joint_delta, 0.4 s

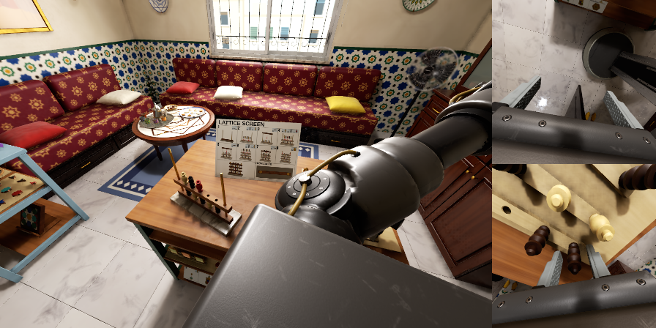R joints 60 136 -140 108 -25 3 -97, -173 -599 828, -12 7 -99, -50 -87 0, 42. L joints 140 8 -122 129 -42 25 130, 376 87 1078, 0 0 -100, -97 -22 0, 110. Torso joints 736. Base. Head -62 40. Camera 90 -75 1442, 36 -68 -64, -88 -47 0

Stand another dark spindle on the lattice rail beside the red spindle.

R499500501501500500501458 B500500500 E500500
